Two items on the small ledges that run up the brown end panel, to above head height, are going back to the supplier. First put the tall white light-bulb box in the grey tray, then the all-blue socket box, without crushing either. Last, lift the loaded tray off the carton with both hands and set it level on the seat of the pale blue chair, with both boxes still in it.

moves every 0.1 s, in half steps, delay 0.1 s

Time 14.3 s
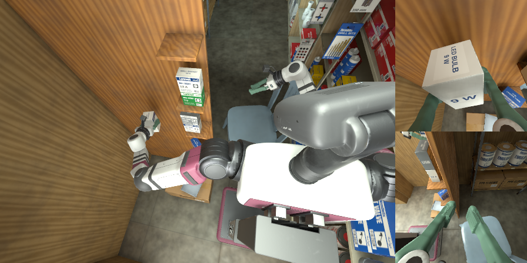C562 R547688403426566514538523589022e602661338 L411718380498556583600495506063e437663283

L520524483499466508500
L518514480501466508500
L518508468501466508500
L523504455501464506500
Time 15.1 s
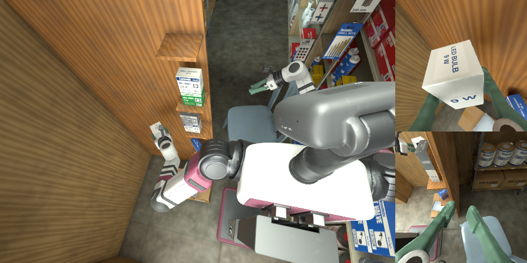C562 R547688403426566514538523589022e602661338 L422723362452553570583502555063e452675265

L524498418504466503500
L524498418504464503500
L526500416504464503500
L526498416504466503500
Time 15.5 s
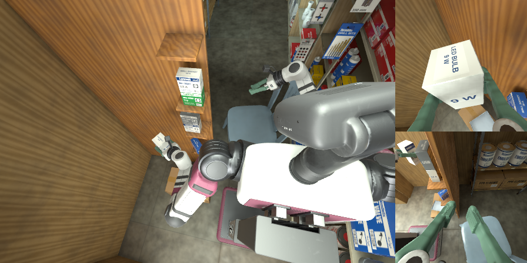C562 R547688403426566514538523589022e602661338 L427722344433548557565501576063e467679254

L526496420504466501500
L523496429502468502500
L518498447500476504500
L512498466500486502500
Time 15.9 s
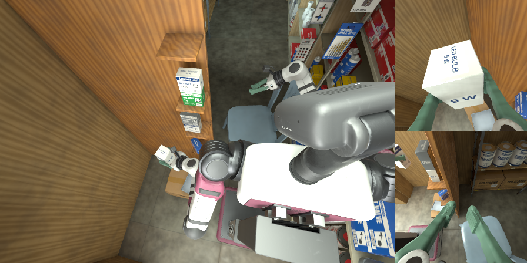C562 R547688403426566514538523589022e602661338 L433721327421546540545500589063e482681248

L506500483500494500500
L500502496500498500500
hold
hold
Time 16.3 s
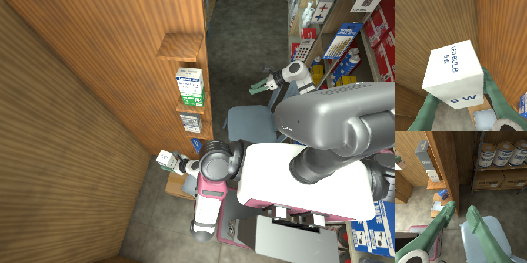C562 R547688403426566514538523589022e602661338 L434721324419545537541500591063e484681247

hold
L502498500
R502502500 L502500500
R500508500e500508500 L500508500e500508500
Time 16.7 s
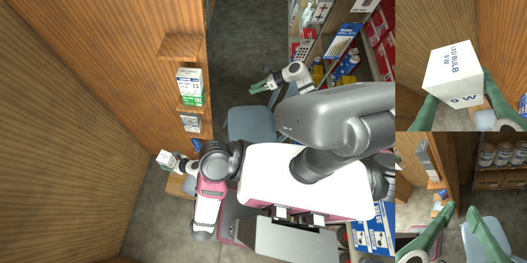C562 R547688403426566514538523589022e602661338 L434721324419545537541500591063e484681247

R500516500e500518500 L500516500e500518500
R500524500e500526500 L500524500e500526500
R500530500e500532500 L500530500e500532500
R500538500e500538500 L500538500e500538500
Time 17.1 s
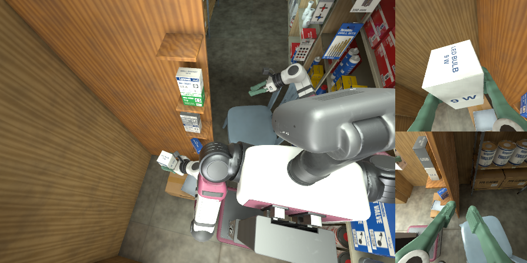C562 R547694403426566514538523589022e602667338 L434727324419545537541500591063e484686247

R500544500e500542500 L500544500e500542500
R500552500e500544498 L500552500e502544502
R500550500e500542498 L500550500e502542502
R500542500e500540500 L500542500e502540500
